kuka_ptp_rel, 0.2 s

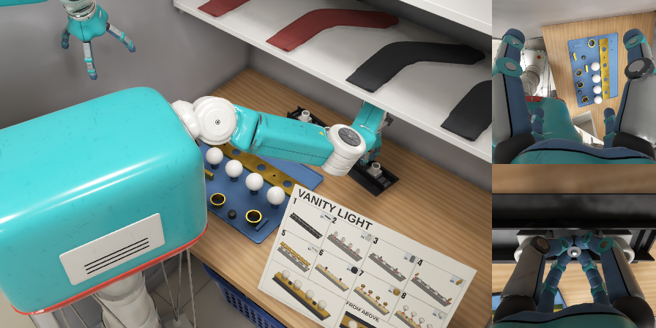R joints -38 58 37 62 71 -77 160, 23 -794 39, 0 -1 -100, -81 59 0, 10, tips 0 -11 123, 11 0 123, 0 12 123, -12 0 123. L joints 155 22 -92 88 136 -67 -122, 272 -140 510, 32 -19 -93, 78 -50 37, 126, tips 0 73 123, 73 0 123, 0 -73 123, -73 0 123. Torso joints 557. Base. Camera -698 70 1157, 58 -36 -73, -51 -86 2

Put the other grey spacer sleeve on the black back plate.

R: PTP_REL {A1 0.65, A2 -0.22, A3 -0.51, A4 -0.70, A5 -0.30, A6 0.43, A7 -0.32}
R: GRIP(0.0)
